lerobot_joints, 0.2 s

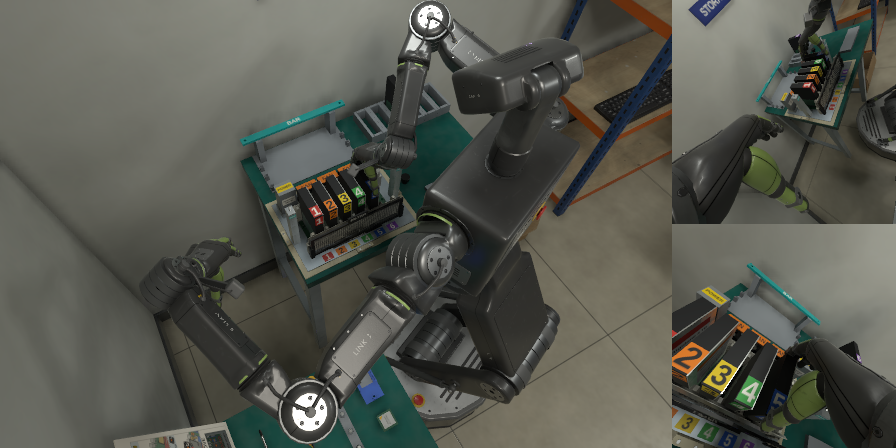R joints 106 7 -115 128 -113 91 -34, 348 -18 134, -1 2 -100, 92 -38 -1, 96, tips 15 -8 124, 21 106 124, 4 104 125, -12 99 122, -28 99 105. L joints 134 97 -114 98 -61 89 127, 346 447 270, -1 -1 -100, -49 87 -1, 96, tips 15 12 123, 21 -106 124, 4 -106 125, -13 -107 122, -28 -104 102. Torso joints 463. Base. Camera -106 602 1136, 36 -39 -85, -76 -65 -2
{"right_j1.pos": 106.5, "right_j2.pos": 6.5, "right_j3.pos": -114.9, "right_j4.pos": 127.6, "right_j5.pos": -113.5, "right_j6.pos": 90.8, "right_j7.pos": -33.9, "right_grip.pos": 100, "right_thumb_x.pos": 14.8, "right_thumb_y.pos": -8.4, "right_thumb_z.pos": 124.0, "right_index_x.pos": 20.9, "right_index_y.pos": 106.1, "right_index_z.pos": 124.0, "right_middle_x.pos": 3.8, "right_middle_y.pos": 104.5, "right_middle_z.pos": 125.3, "right_ring_x.pos": -12.0, "right_ring_y.pos": 98.8, "right_ring_z.pos": 121.5, "right_little_x.pos": -28.3, "right_little_y.pos": 98.8, "right_little_z.pos": 105.3, "left_j1.pos": 134.2, "left_j2.pos": 96.8, "left_j3.pos": -114.3, "left_j4.pos": 98.3, "left_j5.pos": -60.6, "left_j6.pos": 89.1, "left_j7.pos": 127.5, "left_grip.pos": 100, "left_thumb_x.pos": 15.1, "left_thumb_y.pos": 12.0, "left_thumb_z.pos": 123.1, "left_index_x.pos": 21.1, "left_index_y.pos": -105.7, "left_index_z.pos": 124.2, "left_middle_x.pos": 4.0, "left_middle_y.pos": -106.2, "left_middle_z.pos": 125.3, "left_ring_x.pos": -12.6, "left_ring_y.pos": -106.9, "left_ring_z.pos": 121.5, "left_little_x.pos": -28.2, "left_little_y.pos": -104.4, "left_little_z.pos": 102.2, "t1.pos": 462.7, "forward.pos": 0.0, "left.pos": 0.0, "turn_left.pos": 0.0}

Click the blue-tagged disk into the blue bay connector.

{"right_j1.pos": 105.8, "right_j2.pos": 6.3, "right_j3.pos": -115.5, "right_j4.pos": 127.6, "right_j5.pos": -114.3, "right_j6.pos": 90.8, "right_j7.pos": -33.4, "right_grip.pos": 87, "right_thumb_x.pos": 16.4, "right_thumb_y.pos": 34.7, "right_thumb_z.pos": 125.0, "right_index_x.pos": 19.8, "right_index_y.pos": 77.9, "right_index_z.pos": 128.9, "right_middle_x.pos": 3.8, "right_middle_y.pos": 87.3, "right_middle_z.pos": 125.6, "right_ring_x.pos": -12.1, "right_ring_y.pos": 98.6, "right_ring_z.pos": 121.6, "right_little_x.pos": -28.3, "right_little_y.pos": 98.9, "right_little_z.pos": 105.6, "left_j1.pos": 134.2, "left_j2.pos": 96.8, "left_j3.pos": -114.2, "left_j4.pos": 98.4, "left_j5.pos": -60.6, "left_j6.pos": 89.1, "left_j7.pos": 127.5, "left_grip.pos": 100, "left_thumb_x.pos": 15.0, "left_thumb_y.pos": 12.0, "left_thumb_z.pos": 123.1, "left_index_x.pos": 21.1, "left_index_y.pos": -105.6, "left_index_z.pos": 124.2, "left_middle_x.pos": 4.0, "left_middle_y.pos": -106.2, "left_middle_z.pos": 125.3, "left_ring_x.pos": -12.6, "left_ring_y.pos": -106.9, "left_ring_z.pos": 121.5, "left_little_x.pos": -28.2, "left_little_y.pos": -104.3, "left_little_z.pos": 102.2, "t1.pos": 462.8, "forward.pos": 0.1, "left.pos": 0.1, "turn_left.pos": 0.0}
